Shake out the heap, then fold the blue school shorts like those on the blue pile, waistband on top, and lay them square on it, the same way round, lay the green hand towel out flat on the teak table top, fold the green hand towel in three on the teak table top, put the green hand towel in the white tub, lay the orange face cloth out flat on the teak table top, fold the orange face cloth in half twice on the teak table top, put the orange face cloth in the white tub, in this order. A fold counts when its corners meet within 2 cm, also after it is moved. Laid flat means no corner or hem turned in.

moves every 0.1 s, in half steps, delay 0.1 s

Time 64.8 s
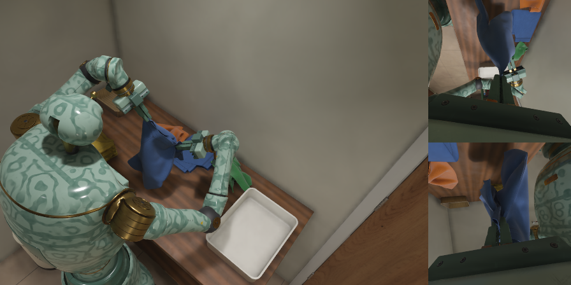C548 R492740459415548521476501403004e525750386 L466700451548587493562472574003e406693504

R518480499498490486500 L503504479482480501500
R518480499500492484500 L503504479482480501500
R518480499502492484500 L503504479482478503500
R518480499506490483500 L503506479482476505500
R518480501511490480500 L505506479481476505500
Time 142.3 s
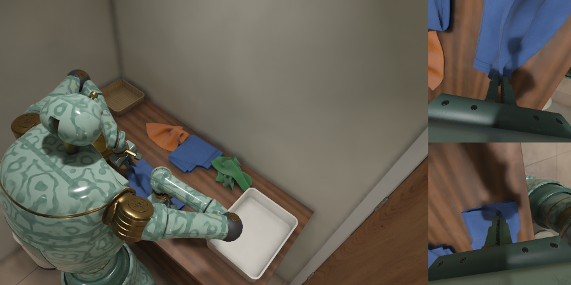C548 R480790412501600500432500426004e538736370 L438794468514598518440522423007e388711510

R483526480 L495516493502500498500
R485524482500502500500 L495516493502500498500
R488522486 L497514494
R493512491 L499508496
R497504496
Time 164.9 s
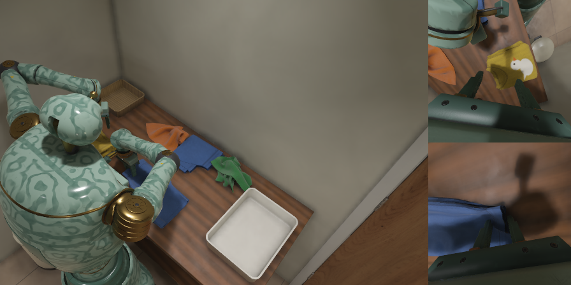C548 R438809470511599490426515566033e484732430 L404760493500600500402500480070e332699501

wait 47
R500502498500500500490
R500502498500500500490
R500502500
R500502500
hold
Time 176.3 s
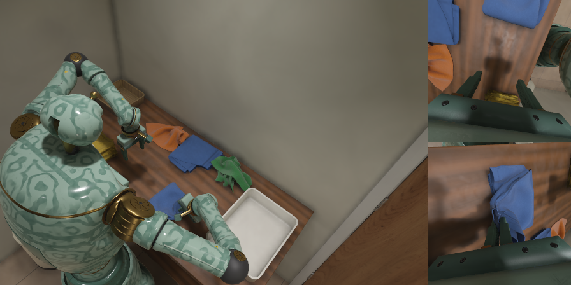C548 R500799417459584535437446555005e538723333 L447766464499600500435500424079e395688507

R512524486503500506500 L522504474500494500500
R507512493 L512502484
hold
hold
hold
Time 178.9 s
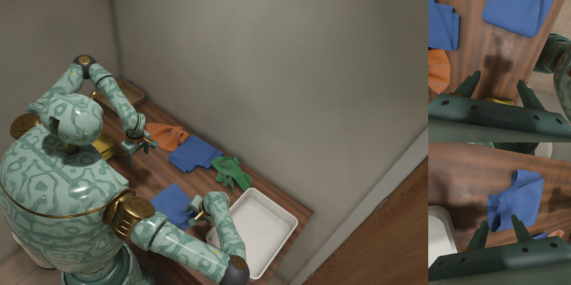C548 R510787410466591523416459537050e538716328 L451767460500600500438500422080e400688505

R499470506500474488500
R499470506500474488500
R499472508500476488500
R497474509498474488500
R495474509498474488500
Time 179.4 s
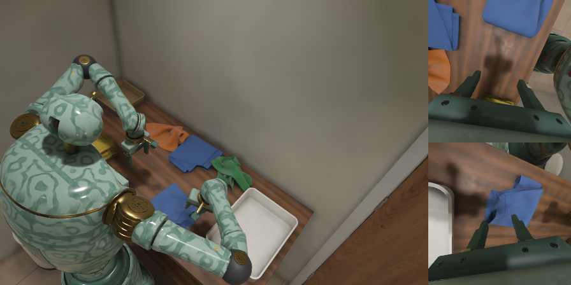C548 R510780412472595516406470515053e540715333 L451767460500600500438500422080e400688505

R494476511500474488500
R494480511500476486500
R492482511500476486500
R492484513500476488500
R490486516499478490500
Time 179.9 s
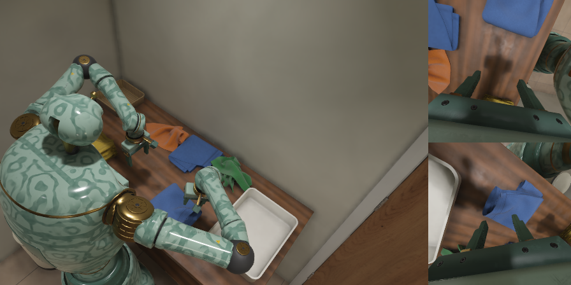C548 R509774415481598510402482492053e543716341 L451767460500600500438500422080e400688505

R488488514499478490503
R488490514500480490500
R488492514500482490500
R488494514500482490500
R488496514499484492500
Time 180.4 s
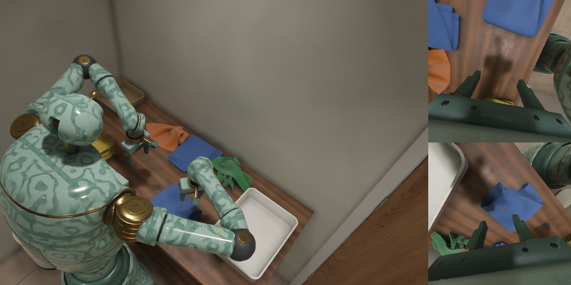C548 R506771419489599507404491473056e544716351 L451767460500600500438500422080e400688505

R488498514499486494500
R490498514501488494500
R493498507501492496500
hold
hold
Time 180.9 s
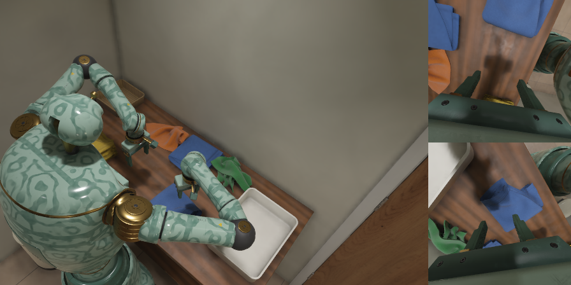C548 R504771422494600506407496463056e545717356 L451767460500600500438500422080e400688505

hold
R499508494498494498497
R496516488498488498495
R496522484500482498500
R495526481500480498496
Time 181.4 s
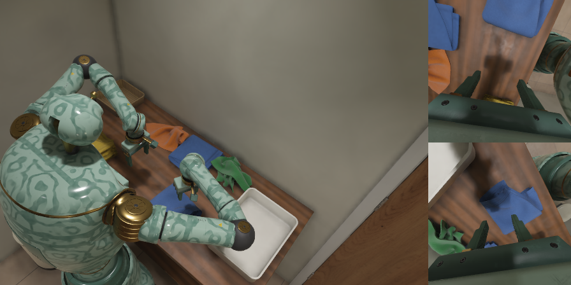C548 R503774420494600504411497455051e544718355 L451767460500600500438500422080e400688505

R493530479497478496500
R493532479497476496496
R493532479499474496500
R494532477499474496497
R494532475497476496500
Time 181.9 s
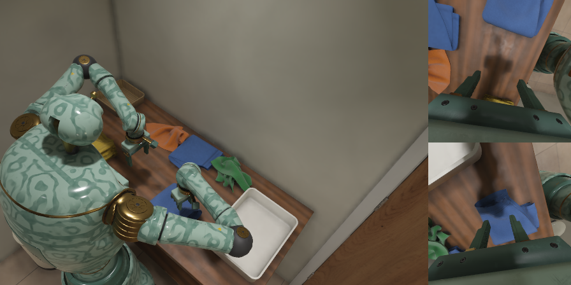C548 R501783414497600502423499436040e543723352 L451767460500600500438500422080e400688505

R494532477497476496496
R495530481497476496500
R495528481499480496500
R495524482499482496500
R496518486500486498500
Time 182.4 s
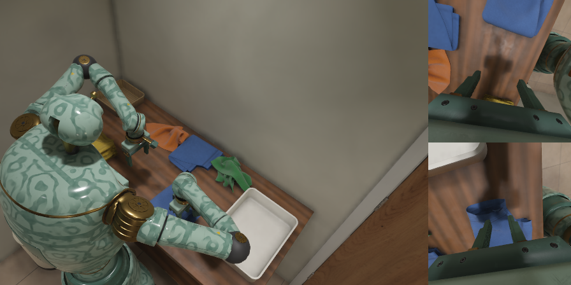C548 R500791408500600500438500422036e542727349 L451767460500600500438500422080e400688505

R497510492500492500500
hold
hold
hold
R498514500500500498497
R496532499
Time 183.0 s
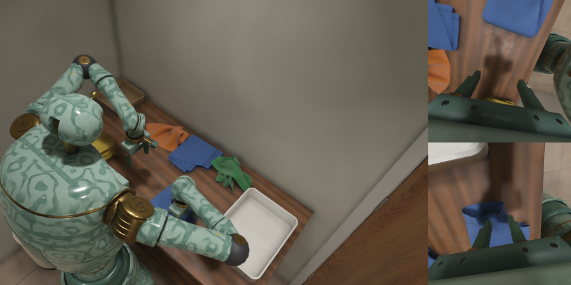C548 R500793407500600500441500419035e541728349 L451767460500600500438500422080e400688505

R493542497
R495546495
R495544497
R496534499
R498518498
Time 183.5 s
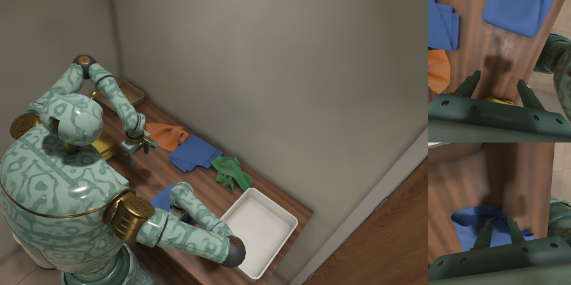C548 R499804407500600500441500419033e539734349 L451767460500600500438500422080e400688505

R500506498
hold
hold
R500500500500500500483
hold
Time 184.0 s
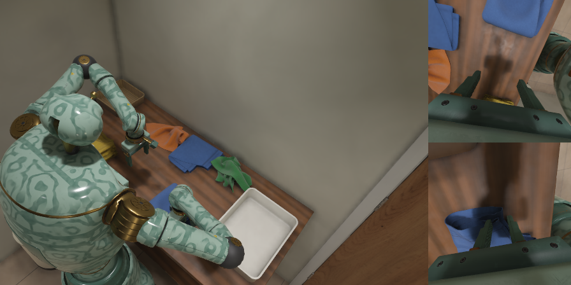C548 R499806407500600500441500419032e539735349 L451767460500600500438500422080e400688505

hold
hold
R498498498500500500492
R498498498500500500492
R500500500500500500495
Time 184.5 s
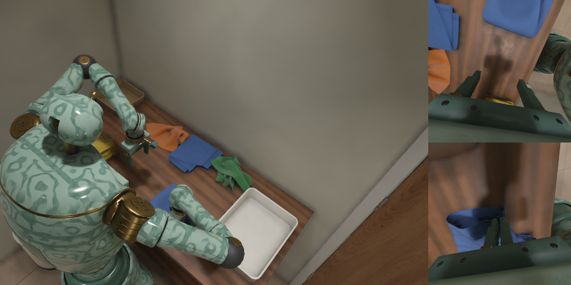C548 R498806407500600500441500419006e539735349 L451767460500600500438500422080e400688505

R500500500
hold
hold
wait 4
R502492498
R504486497
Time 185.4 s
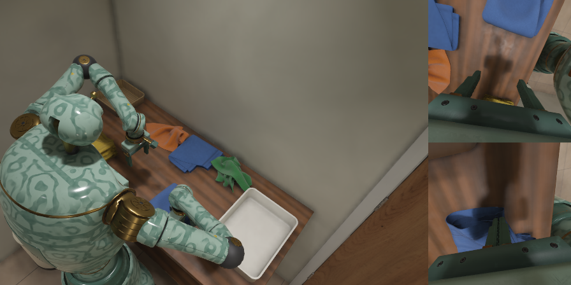C548 R498806407500600500441500419002e539734349 L451767460500600500438500422080e400688505

R507490491
R512498486
R516502483
R514506486
R509508491
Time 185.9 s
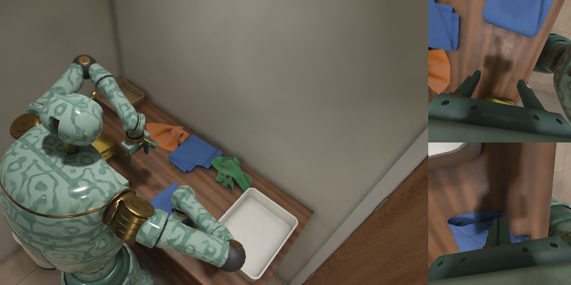C548 R501805404500600500441500419002e539732344 L451767460500600500438500422080e400688505

R503506495
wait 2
R498500500
hold
R500500500
hold
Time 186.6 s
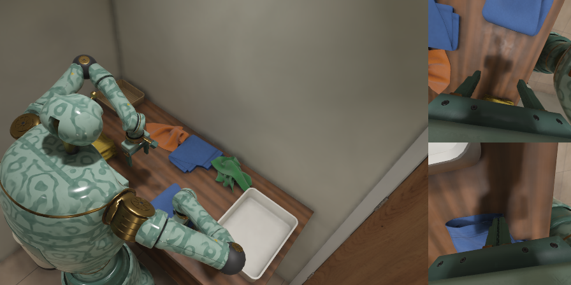C548 R502806403500600500441500419002e539732344 L451767460500600500438500422080e400688505

hold
hold
R497498496500500500518
R495498495
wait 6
R500480498500500500507
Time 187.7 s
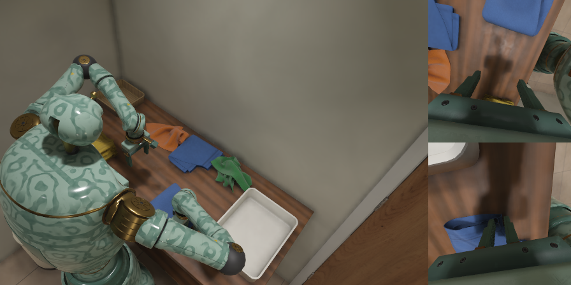C548 R502806402500600500441500419020e539732343 L451767460500600500438500422080e400688505

R500460498500500500518
R502448500
R503442504500502500513
R506438513
R511436521500502500511
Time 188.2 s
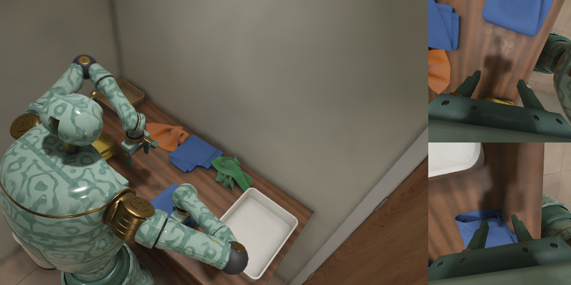C548 R502794403500600500440500420051e541725343 L451767460500600500438500422080e400688505

R514440528500504500500
R517444532500504500508
R517454532
R515462530
R509478519
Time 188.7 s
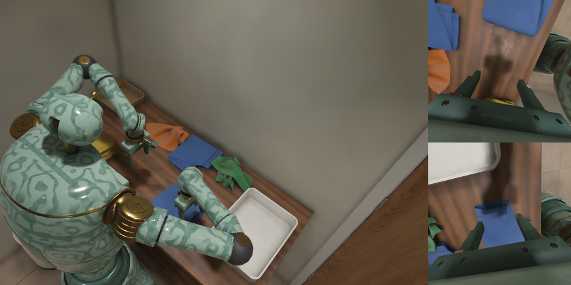C548 R507779411500600500438500421070e543720349 L451767460500600500438500422080e400688505

hold
hold
hold
L502502498496492499500
L505506493494486499500
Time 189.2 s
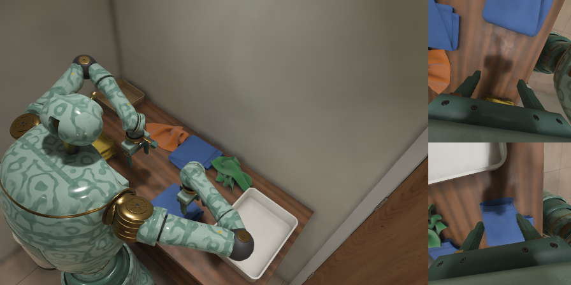C548 R507777412500600500438500421070e544719350 L451767459500600499440499420080e400689506

L507508491492484499500
L509510491492482499500
L509510491492482499500
L509510491490480500497
L511510490490478500500
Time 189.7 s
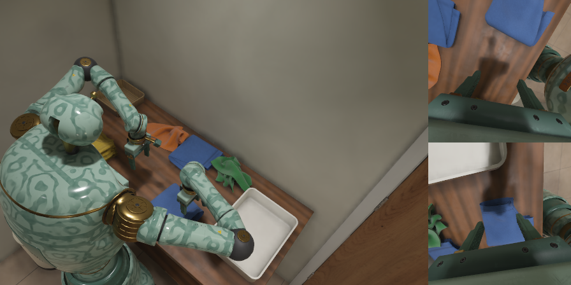C548 R507777412500600500438500421070e544719349 L454770457501600491454493411077e400692506

L512512488490476498500
L512512488490476498500
L510514488488474498500
L510514486488474498500
L512514486488472498497
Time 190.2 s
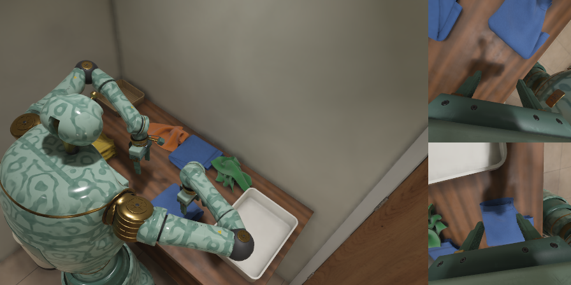C548 R507777412500600500438500421070e544719349 L457774454506598481476483404077e400696507

L514514486486472498500
L514514486486472498500
L514514488486472498500
L514514488486470500500
L514516486488470500500
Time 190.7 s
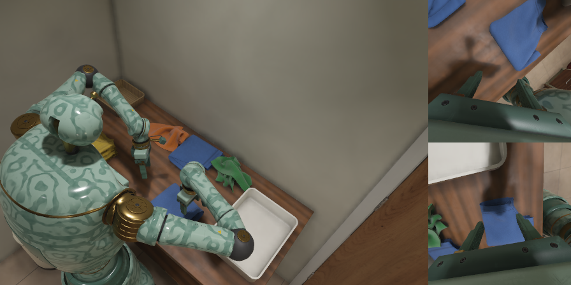C548 R507777412500600500438500421070e544719349 L461778450513595471503471404074e399702508

L512516484488470498497
L512514486486470498500
L514514488486472498500
L514514486488472498500
L512514486488472498500
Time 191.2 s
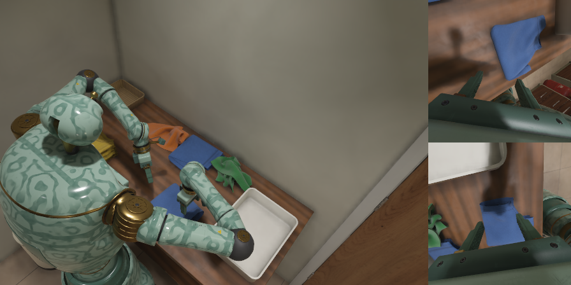C548 R507777412500600500438500421070e544719349 L465783446523591465528459413071e398708508

L512514486488474498500
L512512488488474498500
L512512488488474498497
L510512488490476498500
L509512491490478500500
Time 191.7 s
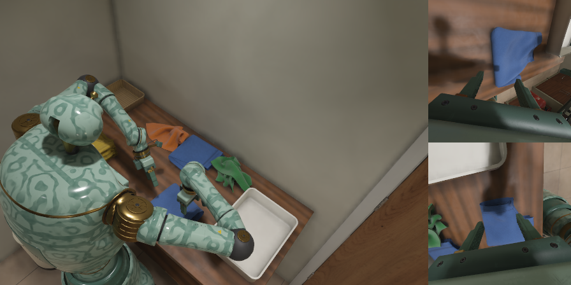C548 R507777412500600500438500421070e544719349 L468787443533586462547449428068e397715508

L509510491490480500500
L511510490492480499500
L509510491492482499500
L507508493494484499500
L505506495494486499500
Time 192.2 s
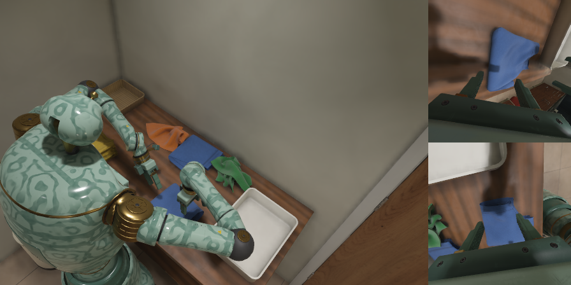C548 R507777412500600500438500421070e544719349 L471790441541583461559444442068e396721507

L503504495496490499500
hold
hold
hold
L507512493
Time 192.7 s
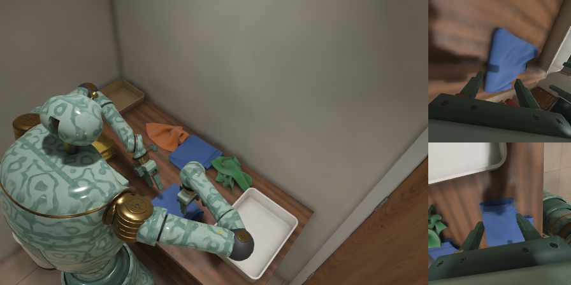C548 R507777412500600500438500421070e544719349 L471790440543582462561443446068e395723507

L514528488
L516540485
L516544485
L514542488
L511536490
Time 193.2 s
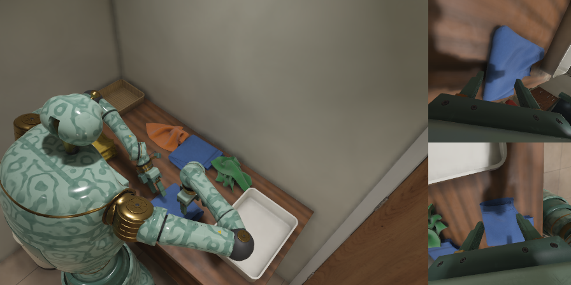C548 R507777412501600500438500421070e544719350 L475800437543582462561443446068e400731503

L505522493
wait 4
L500500500
hold
L500502498
hold
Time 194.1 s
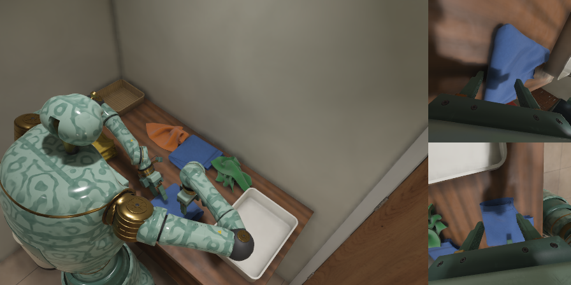C548 R507777412500600500438500421070e544719349 L476804436543582462561443446068e401734501

L500500500
hold
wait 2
L502502498502500500490
L505504495502500500481
L507504493
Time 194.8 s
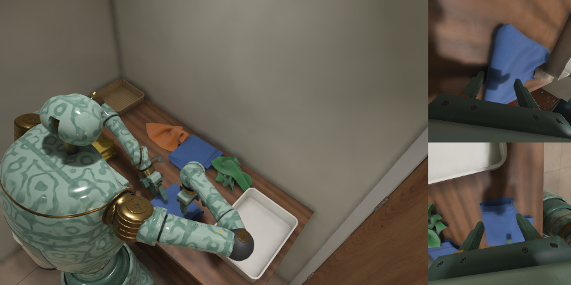C548 R507777412500600500438500421070e544719349 L477804435543582462561443445049e402734501

L505504493500500500491
L505504493
L505504493500500498491
L507506495
L507506495500500500490
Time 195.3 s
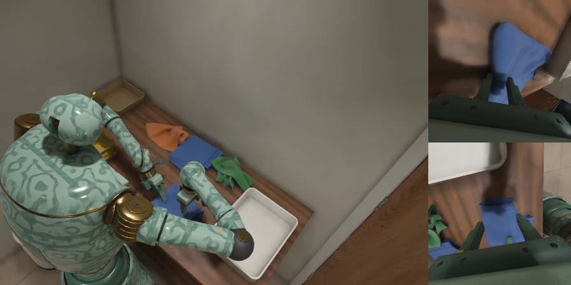C548 R507777412500600500438500421070e544719350 L478806434543582462561443445031e403736499

L505504493
L505504493500500500490
L505506493500500500490
L505506495
L504504497
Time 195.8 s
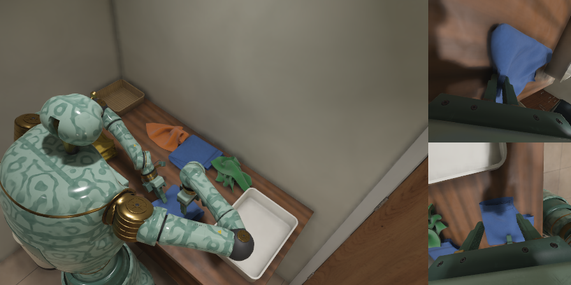C548 R507777412501600500438500421070e544719350 L480807432543582462561443445012e405737498

hold
hold
L500500498500500500494
L500500498500500500494
L500502500500500500495
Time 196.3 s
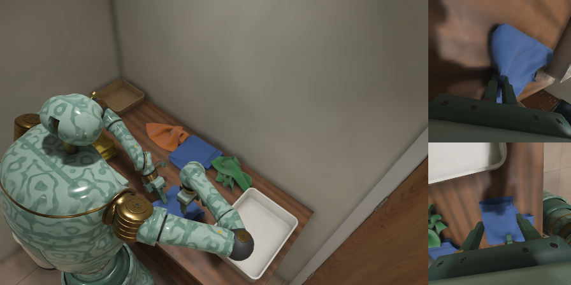C548 R507777412501600500438500421070e543719349 L480807432543582462561443445010e405737498

L500502500500500500495
L500502500500500500495
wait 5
R506490501500500502503 L502486498
R514480502503500506506 L503470495
R519474503505502505500 L505462495
R519474505505502505503 L505458495
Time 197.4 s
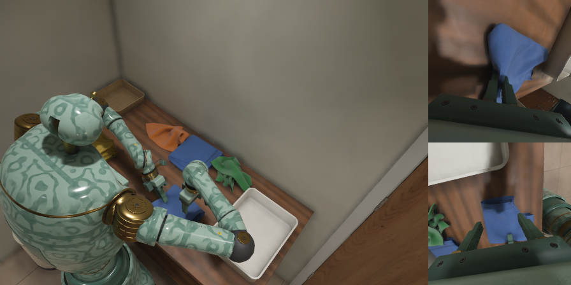C548 R510774413498600502438500422076e543717347 L481802432543582462561443445010e406734499

R520472509505500505500 L505452495500498500500
R522472511505500507504 L505450495
R526476512505500507500 L507446495
R529478516505500507505 L509442495500498500500e515456506
R532476522505500507500 L512436498
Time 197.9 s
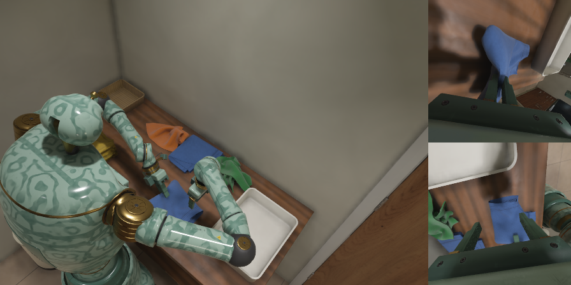C548 R517767416491599507438500422088e543714343 L483788430544582463562443446010e409725500

R534476523505500507504 L514434500500498500500
R534478527505500505500 L516434502500498500500
R535482531505500505504 L517434506498498500500
R533486533505500507500 L516438510498498500500
R532486536507500507504 L517444516498496498500
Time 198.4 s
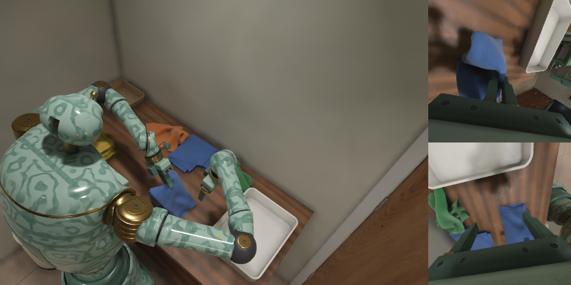C548 R526762424484598511438499421096e544714346 L488771432544582463563443448010e412712501

R530488538507500505500 L520450527497496496500
R530490540505500505504 L526450541497496494500
R533492542505500505500 L532452552497496494500
R533494542505500505504 L537456557497496494500
R530494536505500505500 L538464561497496494500
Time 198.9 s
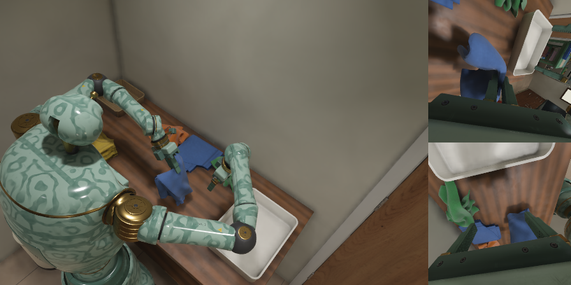C548 R535759435478596516438499421108e545715354 L496758443549579463563439452010e409706503

R525494533505502503500 L538472563495496495500
R521496529505502503500 L538482561
R518498524505500503500 L535490557499498496500
R515500520 L535494555
R513500518 L532496554
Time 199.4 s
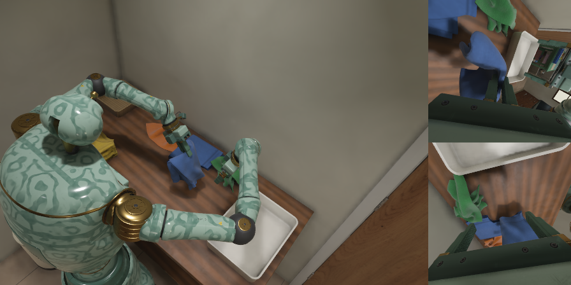C548 R541759443475595519438499421108e545716361 L506754460552577462562436454010e408709503

R511498519 L532496554
R509498517502500502500 L532498554
R508500513 L530498550
R508500511 L528498548
R506500511 L527496546
